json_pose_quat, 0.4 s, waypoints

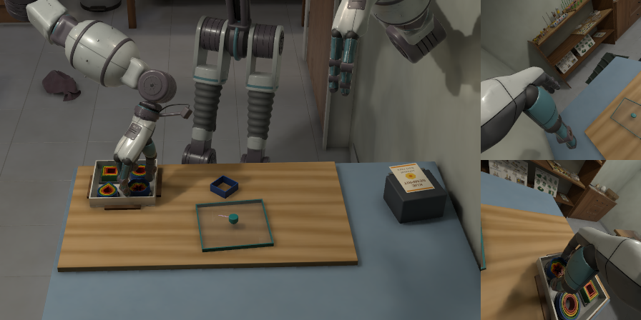R 660 -61 841, 0 2 -100, 91 -42 -1, 35, tips 23 20 153, 21 96 154, 9 55 80. L 714 441 1279, 0 0 -100, -100 0 0, 119, tips 21 13 152, 30 -130 154, 6 -130 154. Base. Camera 2160 613 2077, -79 -21 -58, -27 96 1
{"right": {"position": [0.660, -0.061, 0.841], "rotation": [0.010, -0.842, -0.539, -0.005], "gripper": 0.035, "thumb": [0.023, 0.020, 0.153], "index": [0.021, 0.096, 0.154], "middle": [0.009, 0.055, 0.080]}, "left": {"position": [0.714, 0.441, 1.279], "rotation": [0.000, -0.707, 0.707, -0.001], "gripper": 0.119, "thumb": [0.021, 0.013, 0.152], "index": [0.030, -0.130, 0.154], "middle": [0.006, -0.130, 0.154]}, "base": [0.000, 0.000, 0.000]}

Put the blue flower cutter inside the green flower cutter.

{"right": {"position": [0.660, -0.061, 0.835], "gripper": 0.020, "thumb": [0.022, 0.023, 0.153], "index": [0.021, 0.092, 0.154], "middle": [0.009, 0.055, 0.081]}}
